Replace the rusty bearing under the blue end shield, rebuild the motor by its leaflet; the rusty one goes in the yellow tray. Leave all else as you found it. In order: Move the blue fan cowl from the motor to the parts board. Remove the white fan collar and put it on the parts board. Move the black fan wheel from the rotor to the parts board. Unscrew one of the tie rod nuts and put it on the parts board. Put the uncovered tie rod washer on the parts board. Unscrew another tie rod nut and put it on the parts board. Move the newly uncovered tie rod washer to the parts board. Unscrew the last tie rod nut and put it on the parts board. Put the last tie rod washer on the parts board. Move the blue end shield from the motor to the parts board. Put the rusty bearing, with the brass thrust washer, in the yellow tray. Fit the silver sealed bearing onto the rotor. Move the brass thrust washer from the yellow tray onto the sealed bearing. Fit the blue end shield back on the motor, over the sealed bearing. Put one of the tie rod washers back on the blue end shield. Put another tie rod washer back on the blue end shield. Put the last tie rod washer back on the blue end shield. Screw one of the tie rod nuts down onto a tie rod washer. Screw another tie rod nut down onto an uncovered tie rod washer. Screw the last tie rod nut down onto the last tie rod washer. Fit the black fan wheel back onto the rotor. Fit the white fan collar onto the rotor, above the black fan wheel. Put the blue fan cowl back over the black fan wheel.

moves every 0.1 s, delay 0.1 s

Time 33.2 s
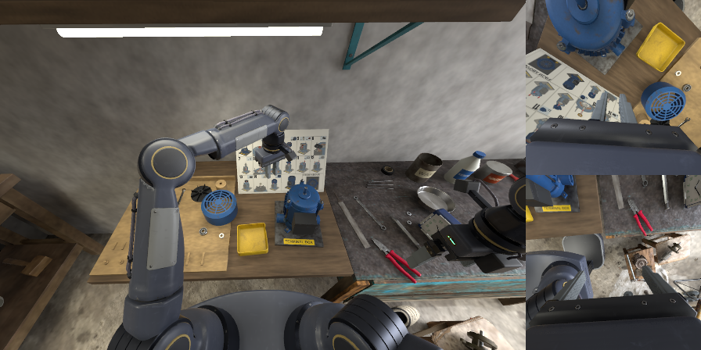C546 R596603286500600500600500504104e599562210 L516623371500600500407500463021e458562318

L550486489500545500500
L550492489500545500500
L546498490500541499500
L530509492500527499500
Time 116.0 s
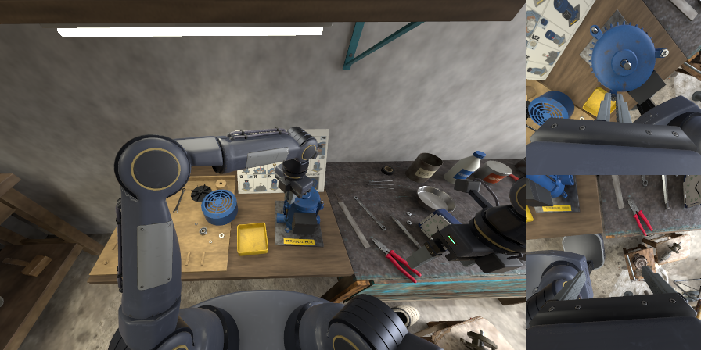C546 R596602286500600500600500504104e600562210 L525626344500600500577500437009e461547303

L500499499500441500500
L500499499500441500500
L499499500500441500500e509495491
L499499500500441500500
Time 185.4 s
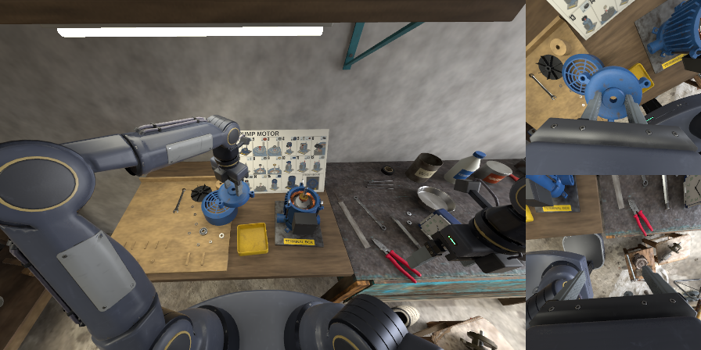C546 R596602286500600500600500504104e600562210 L472623350500600500582500443043e432540287

L448521498500489500500
L447522498500489500500
L448521498500489500500
L447522498500488500500
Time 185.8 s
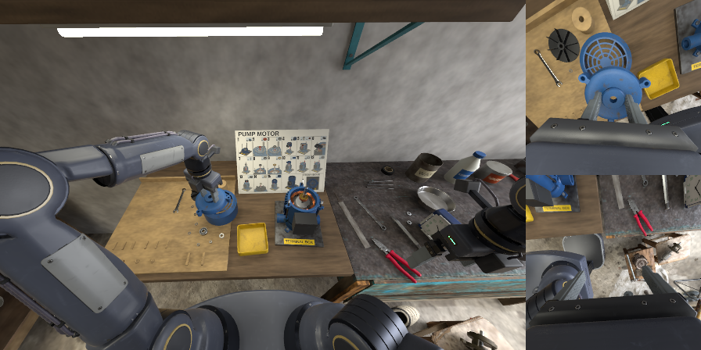C546 R596602286500600500600500504104e600562210 L450633349501600500590500457043e426540283

L448522498500488500500
L447522498500489501500
L448521498500489501500
L447522498500489500500
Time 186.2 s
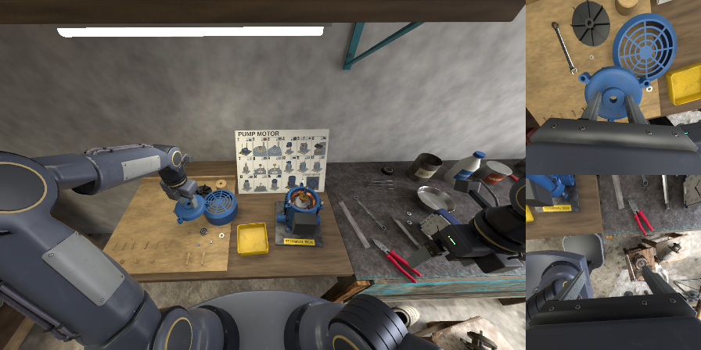C546 R596602286500600500600500504104e600562210 L428644349500600500596500472043e421542284

L448522498500489500500
L448522498500489500500
L449521499500489500500
L448522498500489500500
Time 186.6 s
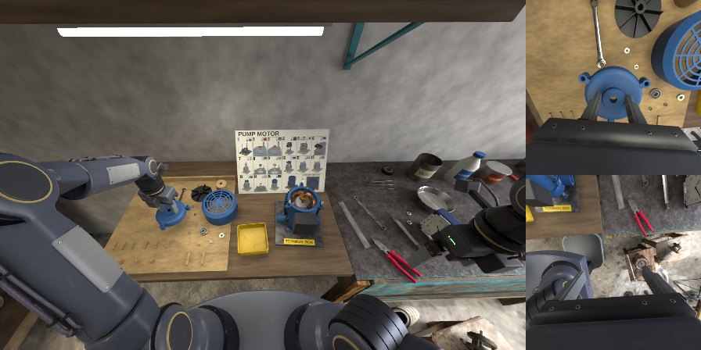C546 R596602286500600500600500504104e601562210 L407654348501600500599499488043e415547288

L450520498500489501500
L453520498500490501500
L466519499500493500500
L480517499500495500500
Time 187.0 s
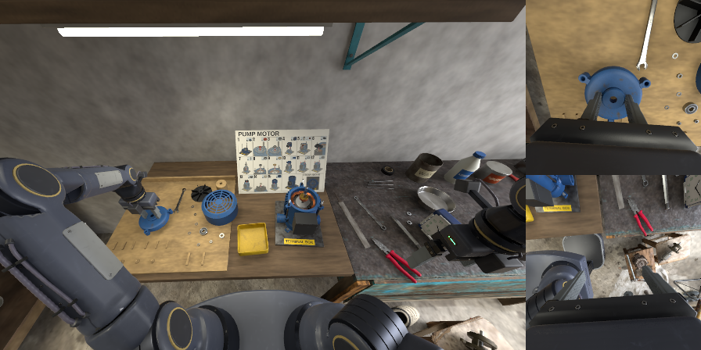C546 R596602286500600500600500504104e601562210 L388663348501600499600499502043e409554292

L492512499
L499507499
hold
L501499499
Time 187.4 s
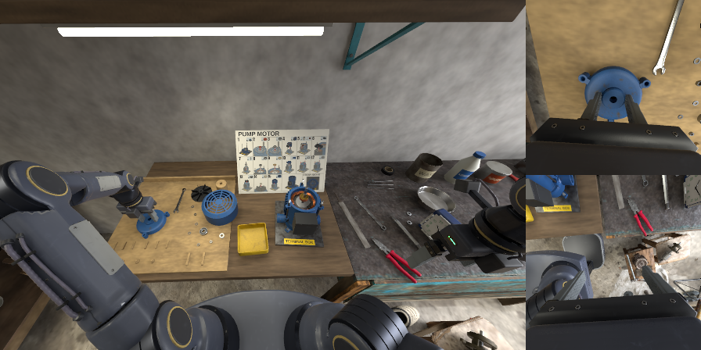C546 R596602286500600500600500504104e601562210 L386668348500600500600500504043e407556294

hold
hold
L501498499
L501499499500500500514
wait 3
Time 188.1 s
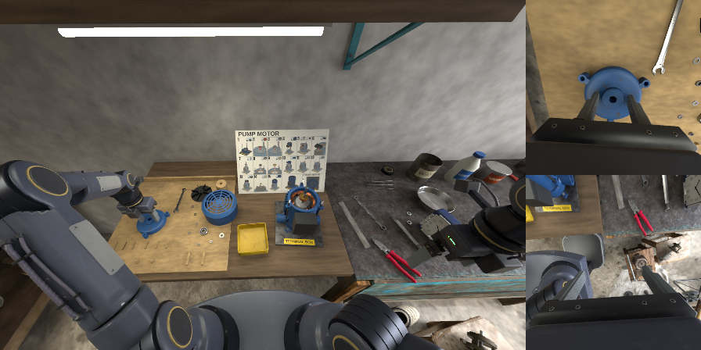C546 R596602286500600500600500504104e601562210 L386668348500600500600500504057e407556295

L500498499501500500486
L501488499
L506478499500501500500
L523475500500503500500
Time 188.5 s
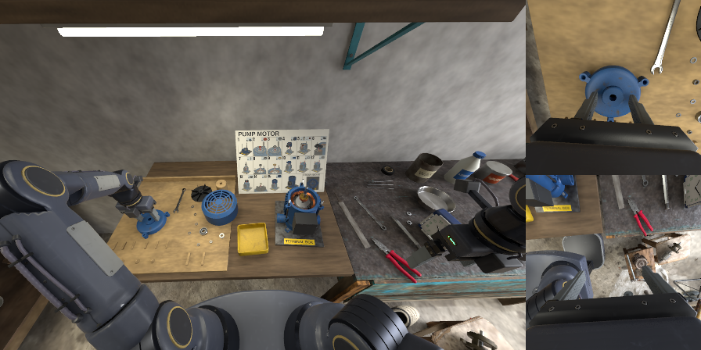C546 R596602286500600500600500504104e601562210 L386665348500600500600500504050e408555293

L542478500500505500500
L553479500500506500500
L555479500499507500500
L554480500499507500500
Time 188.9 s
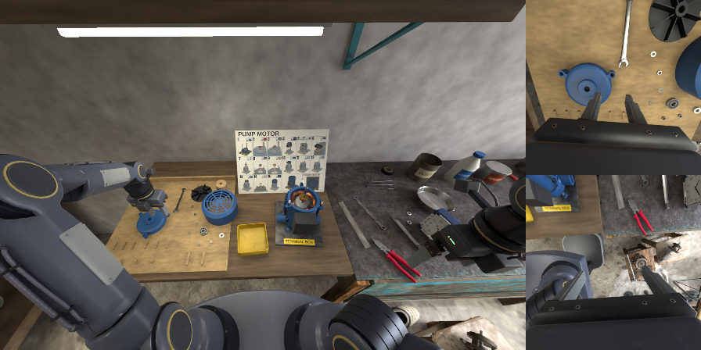C546 R596602286500600500600500504104e600562210 L406655348500600500600500495043e416547288

L554481500500507500500
L554481500500506499500e511491493
L555480500500506499500
L553481500500506500500
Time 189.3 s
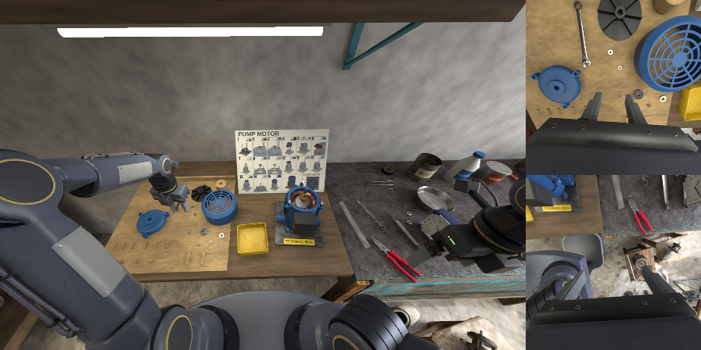C546 R596602286500600500600500504104e600562210 L428647349500600500599500486043e421543286

L555480500500507500500
L553480500500507499500
L554480500500507499500
L554481500500506500500
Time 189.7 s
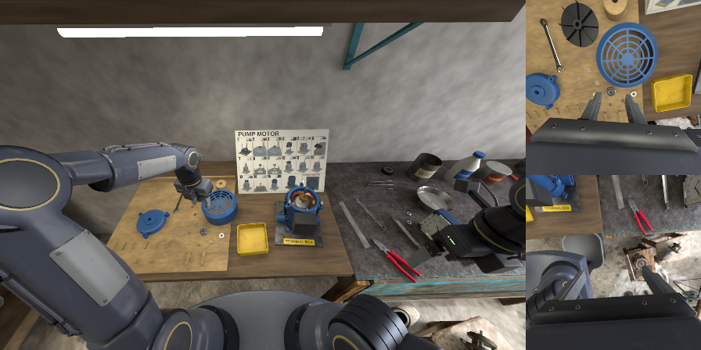C546 R596602286500600500600500504104e600562210 L451639349500600500597500476043e427540286

L554481501500506500500
L554480501500507499500
L553480500499507499500
L554481500500507500500
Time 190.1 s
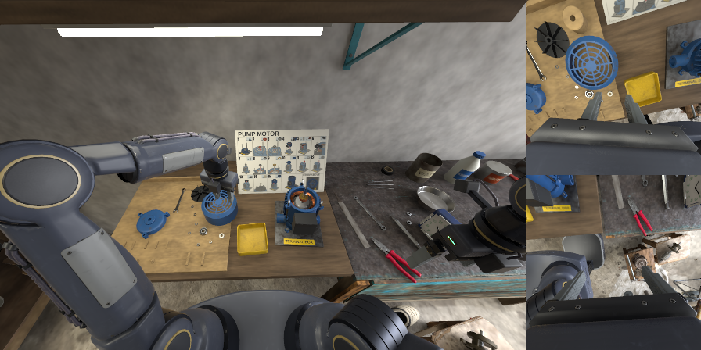C546 R596602286500600500600500504104e600562210 L474630350500600500594500467043e435540290

L554481500500506500500
L553481500500506500500
L552481500500507499500
L552481500500507499500
